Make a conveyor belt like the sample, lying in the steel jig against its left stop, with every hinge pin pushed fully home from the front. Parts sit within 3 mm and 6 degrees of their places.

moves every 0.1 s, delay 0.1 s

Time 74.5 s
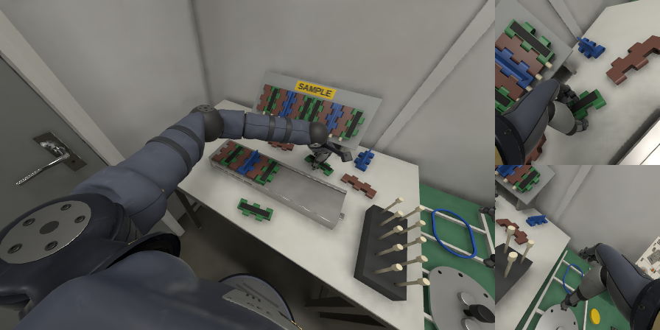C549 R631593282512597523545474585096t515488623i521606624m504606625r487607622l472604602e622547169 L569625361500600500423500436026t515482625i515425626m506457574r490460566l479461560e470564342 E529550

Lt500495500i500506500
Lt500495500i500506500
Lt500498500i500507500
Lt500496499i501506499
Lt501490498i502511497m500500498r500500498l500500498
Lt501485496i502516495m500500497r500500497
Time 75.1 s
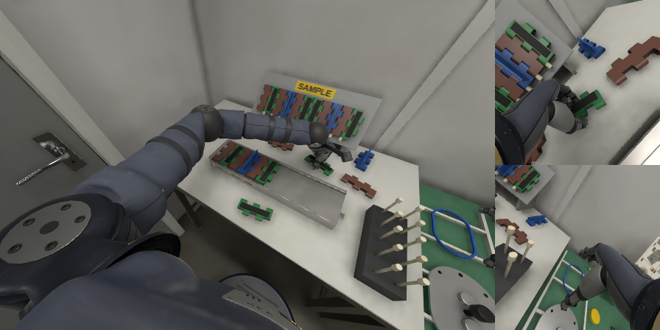C549 R631593282512597523545474585096t515488623i521606624m504606625r487607622l472604602e622547169 L569625361501600500423501436021t515479625i514429626m506457574r490460566l479461560e470564342 E529550

L499502500t501485497m500500497l501500497
L499497500i502515496m500500497r500500497
L499489500t501485497m500500497r500500497l501499498
L499474499500501500500m500500497l500500498
L496464497500504500500m500500497r500500497l500500498e493480504
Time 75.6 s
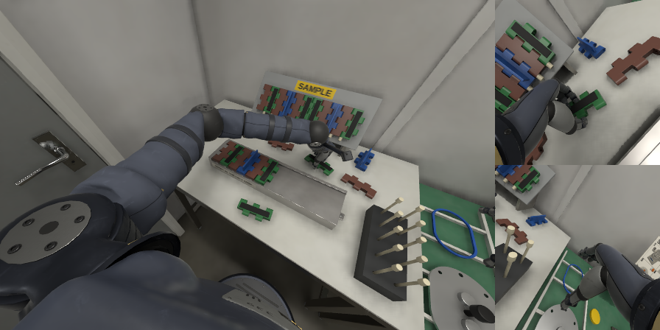C549 R631593282512597523545474585096t515488623i521606624m504606625r487607622l472604602e622547169 L569623360500600500423500436019t515478624i515431625m507457570r490460562l479460556e469563342 E529550

L485462490499513500500e478477507
L473466484499523500500m500500497r500500497l500499498
L464474479499530500500
L461479476499534499500m500500497r499499498l500499498
L460487475498536500500
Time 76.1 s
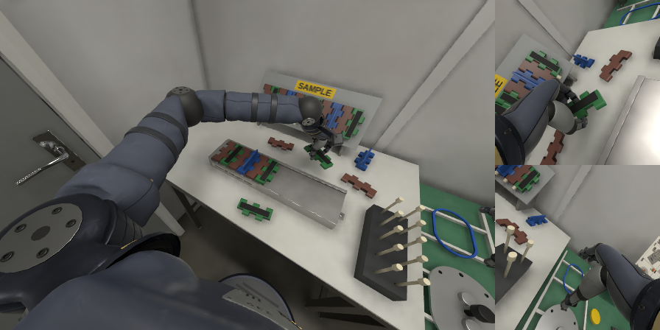C549 R631593282512597523545474585096t515488623i521606624m504606625r487607622l472604602e622547169 L557604353500600500405500468019t515478624i515431625m507456565r491460558l479459553e451554345 E529550

L460492474498536500500
L460496474498536500500m500499499r500499499l500499498
L461499475498535500500e474506496
L464505478498532501500
L469511481498527501500m500499499r500498499
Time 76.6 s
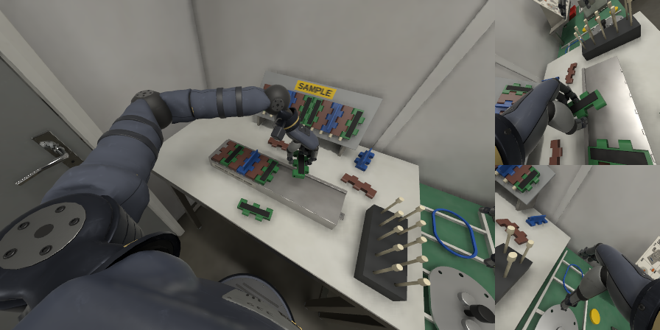C549 R631593282512597523545474585096t515488623i521606624m504606625r487607622l472604602e622547169 L538602340500600498403500526019t515478624i515431625m507456563r490459557l478458551e437556343 E529550

L480517486499519501500
L490519493499510500500
L496516497499504500500
L499510500
L500504500500500501500
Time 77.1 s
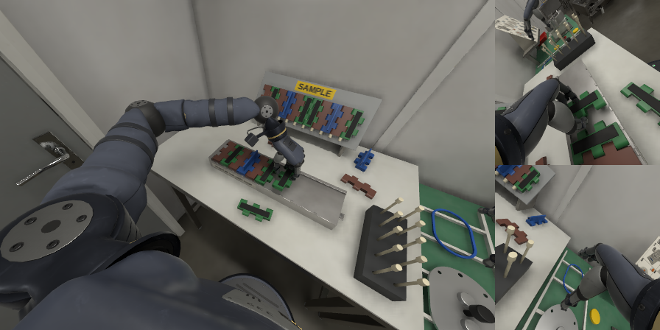C549 R631594282512597523545474585096t515488623i521606624m504606625r487607622l472604602e622547169 L528610334499600497415500553020t515478624i515431625m507455562r490457556l478458550e432562342 E529550

hold
hold
hold
hold
L500505500
L500511501500500499500
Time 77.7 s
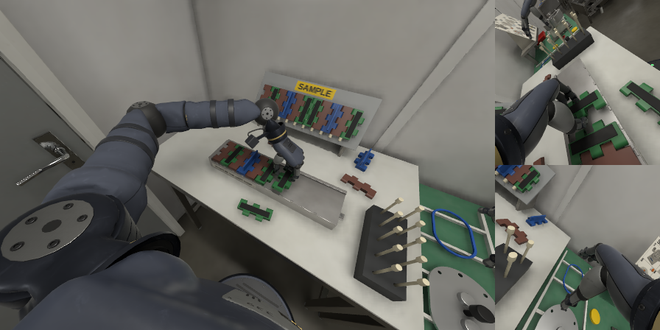C549 R631593282512597523545474585096t515488623i521606624m504606625r487607622l472604602e622547169 L528611334498600497415500553020t515478624i515431625m507455562r490457556l478458550e432562342 E529550

L500511501
L500507501
L501504502t502484497
L502502503
L501501502502500499500
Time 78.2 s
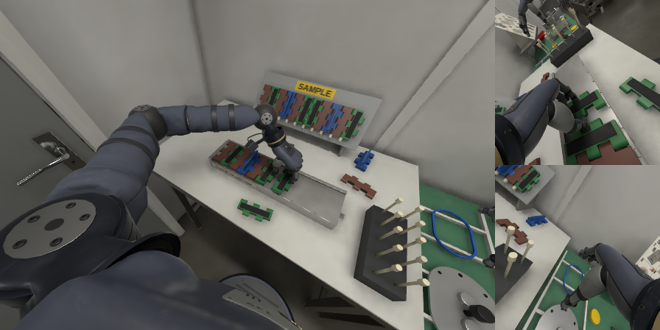C549 R631593282512597523545474585096t515488623i521606624m504606625r487607622l472604602e622547169 L529615335498600497415500553020t515478624i515431625m507455562r490457556l478458550e433564342 E529550

L500501500503500498500t501488498i501511498
Lt500496499i500504499
Lt499501500i500499500
Lt499502500i500498500
Lt499503500i500497500
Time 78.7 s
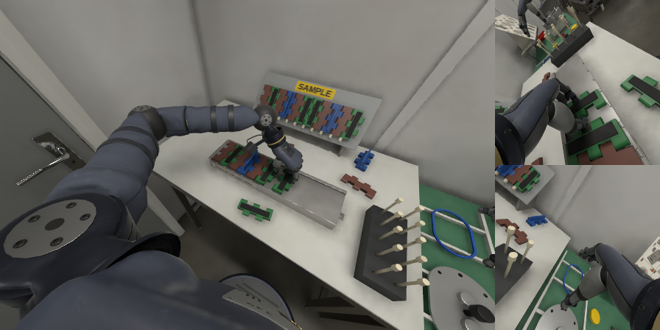C549 R631593282512597523545474585096t515488623i521606624m504606625r487607622l472604602e622547169 L529615335500600500415500553022t516479625i515429625m507455562r490457556l478458550e432565341 E529550

Lt500504500i500496500
Lt499505500i500495500m500501505r500502504l500502504
Lm500502507r500501504l500501503
Lm500501508r500502507l501502506
Lm500500507l500501502
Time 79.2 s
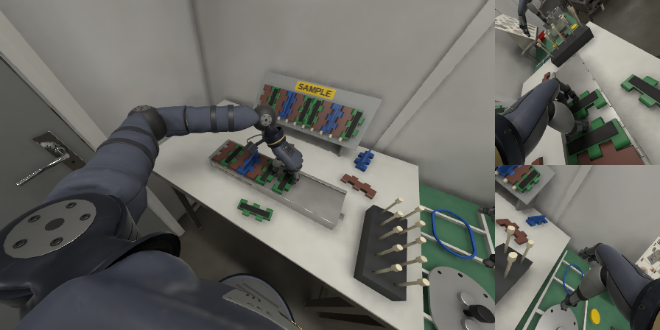C549 R631593282512597523545474585096t515488623i521606624m504606625r487607622l472604602e622547169 L529615336500600500415500553029t515484625i515424625m507456568r490458559l478460553e432565341 E529550

L500500499501500501500r500500504l501502503
L500497498506500509500m500500503r500500502l501501503e512486505
L501494497511500517500t500499500r500500502
L503493497514500521500
L503494498513500521500r500500502l500500501
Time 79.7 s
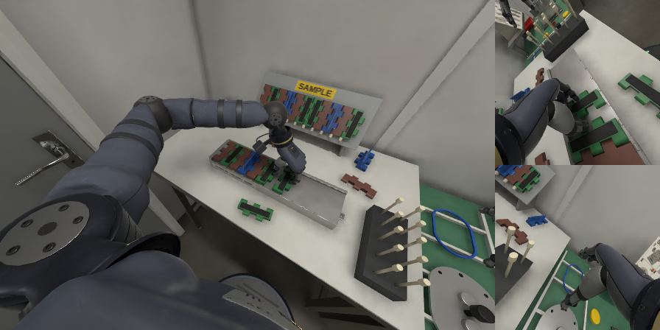C549 R632593282512597523545474585096t515488623i521606624m504606625r487607622l472604602e622547169 L529613335484598510417481552030t515485625i515423625m507456574r490459565l479462558e437559343 E529550

L499496502508500513500t500499500
L494498505
L490499506l500499501
L490500505500500500500
L492500505
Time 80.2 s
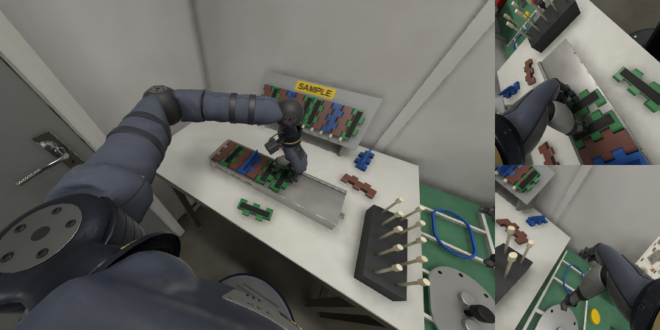C549 R632593282512597523545474585096t515488623i521606624m504606625r487607622l472604602e622547169 L526612337469593519421463549029t515484625i515423625m507456574r490459566l479461560e446553345 E529550

L494500505
L495500504e496495500
Re501503500 L496500503e497496500
hold
hold
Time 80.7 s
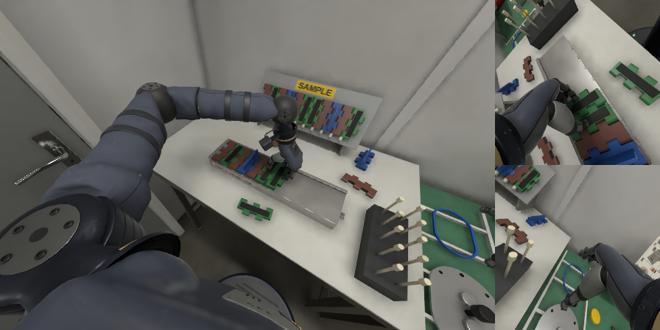C549 R631593282512597523545474585096t515488623i521606624m504606625r487607622l472604602e622547169 L523611339468593520421463549029t515484625i515423625m507456574r490459566l479461560e442552344 E529550

hold
hold
L501494499
L501488499
L502481499
L503478502500500499500
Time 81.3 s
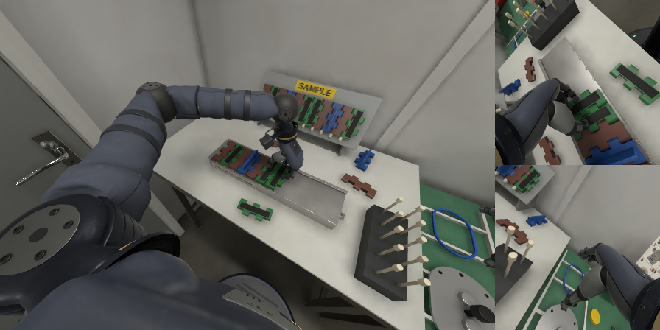C549 R631593282512597523545474585096t515488623i521606624m504606625r487607622l472604602e622547169 L523609339468593520421463549029t515484625i515423625m507456574r490459566l479461560e442551344 E529550

L504482515500500496500
L504489529500499492500t500504500i500496500
L505497543499498488500t500512500i500487500
L507503553499498486500t500515500i500485500e492509499
L507508558500497485500
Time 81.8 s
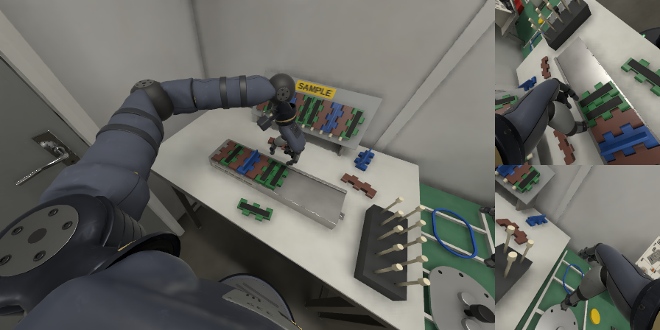C549 R631593282512597523545474585096t515488623i521606624m504606625r487607622l472604602e622547169 L526602350479596519417472548035t515487625i515419626m507456574r490459566l479461560e440551344 E529550

L508512558501497484500
L507517553501498485500
L506519545501498487500
L504519532501498491500
L503517519501499494500
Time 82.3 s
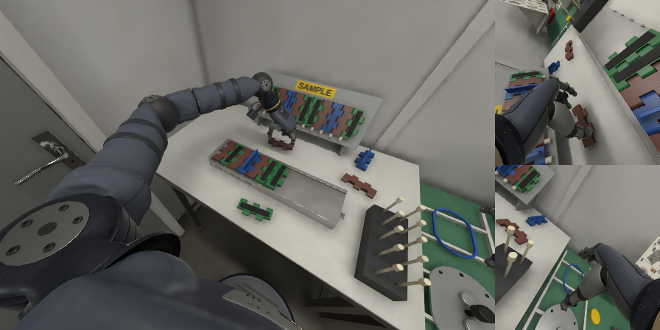C549 R631593282512597523545474585096t515488623i521606624m504606625r487607622l472604602e622547169 L530609379504598518410495544052t515499625i515408625m507456574r490459566l479461560e441560344 E529550

L502512508
L501507503
hold
hold
hold
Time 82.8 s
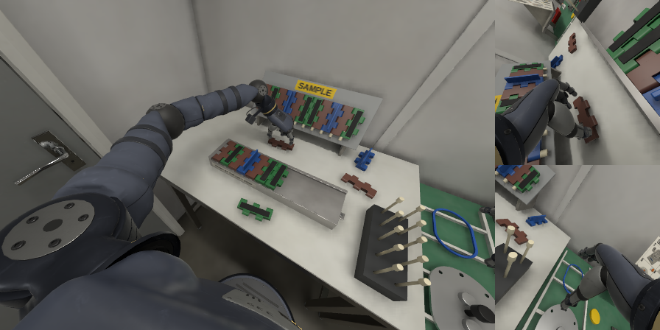C549 R631593282512597523545474585096t515488623i521606624m504606625r487607622l472604602e622547169 L531614384509598519410500543052t515499625i515408625m507456574r490459566l479461560e443564343 E529550

hold
hold
L500509500e502501500
L500518501e501505498
L500521501e502508498
L501519501
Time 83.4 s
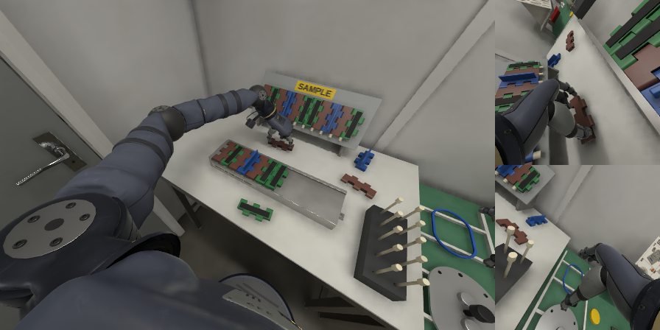C549 R631593282512597523545474585096t515488623i521606624m504606625r487607622l472604602e622547169 L531620385509598519410500543052t515499625i515408625m507456574r490459566l479461560e443566343 E529550

L501513501
L501508502
L501504501
L501502501t500497500i500504500
L500501501t500496500i500505500
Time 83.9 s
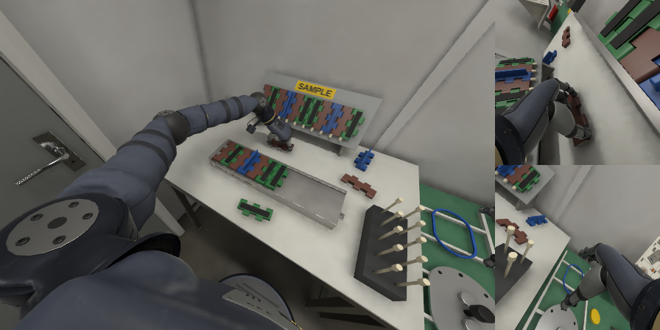C549 R631593282512597523545474585096t515488623i521606624m504606625r487607622l472604602e622547169 L532625385509598519410500543052t515499625i515408625m507456574r490459566l479461560e445569343 E529550

hold
Lt500496500i500505500
Lt500496500i500505500
Li500505500
Lt500496500i500505500
Lr500501499l500500499
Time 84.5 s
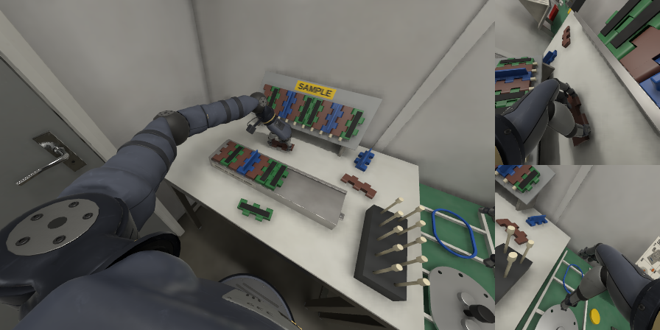C549 R631593282512597523545474585096t515488623i521606624m504606625r487607622l472604602e622547169 L532625385509598519410500543043t515494625i514414625m507456574r490459566l479461560e445569343 E529550

Lt500490500i501511500m500500498r500500497l500500498
Lt501484499i502517499m500500497l501500497
L500499500t501483499i502518499m500500497r500500497
L500494500t501482498i502519498m500500497r500500497l501499497
L500486500m500500497
